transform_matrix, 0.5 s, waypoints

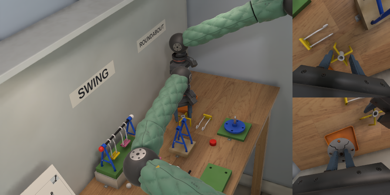R 846 -478 119, 0 0 -100, -1 100 0, 20. L 757 -340 44, 0 0 -100, 63 77 0, 52. Base. Camera 115 689 980, 52 -64 -56, -81 -58 -10
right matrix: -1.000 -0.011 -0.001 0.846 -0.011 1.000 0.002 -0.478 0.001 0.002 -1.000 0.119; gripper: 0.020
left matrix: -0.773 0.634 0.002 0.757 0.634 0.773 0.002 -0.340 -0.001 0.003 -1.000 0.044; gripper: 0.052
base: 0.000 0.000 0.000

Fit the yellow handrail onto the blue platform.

right gripper: 0.013
left matrix: -0.767 0.641 0.002 0.758 0.641 0.767 0.003 -0.341 0.001 0.003 -1.000 0.044; gripper: 0.017
